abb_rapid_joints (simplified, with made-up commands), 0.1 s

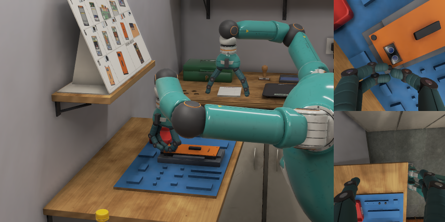R joints -19 116 67 115 -62 97 45, 377 -335 1030, 1 -1 -100, -100 0 -1, 126, tips 0 -75 146, 12 74 147, -12 74 147. L joints 115 56 -71 99 -82 92 -140, 514 94 946, 5 -3 -100, -87 49 -6, 1, tips 0 11 130, 12 -10 130, -12 -5 129. Torso joints 393. Base. Camera 89 1681 1602, 24 -92 -30, -97 -25 -2
T_ROB_R: MoveAbsJ [-18.6,116.2,66.8,115.0,-62.4,97.5,44.7], v10, fine, tool0;
T_ROB_R: g_MoveTo 126.1;
T_ROB_R: Set_thumb [0.0,-74.9,145.6];
T_ROB_R: Set_index [11.5,73.7,146.7];
T_ROB_R: Set_middle [-11.5,73.7,146.7];
T_ROB_L: MoveAbsJ [115.2,55.9,-70.7,99.4,-82.3,92.1,-139.8], v10, fine, tool0;
T_ROB_L: g_MoveTo 0.7;
T_ROB_L: Set_thumb [0.0,10.5,130.3];
T_ROB_L: Set_index [11.5,-9.8,130.5];
T_ROB_L: Set_middle [-11.5,-4.7,129.0];
Set_torso [393.3];
Set_base [0.0,0.0,0.0];

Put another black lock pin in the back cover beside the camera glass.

T_ROB_R: MoveAbsJ [-18.6,116.2,66.8,114.9,-62.4,97.5,44.6], v10, fine, tool0;
T_ROB_R: Set_index [11.5,73.6,146.8];
T_ROB_R: Set_middle [-11.5,73.6,146.8];
T_ROB_L: MoveAbsJ [115.1,55.6,-70.9,99.2,-82.5,92.0,-139.9], v30, fine, tool0;
T_ROB_L: g_MoveTo 0.0;
T_ROB_L: Set_thumb [0.0,5.5,126.3];
T_ROB_L: Set_index [11.5,-4.6,128.3];
T_ROB_L: Set_middle [-11.5,-4.5,129.0];
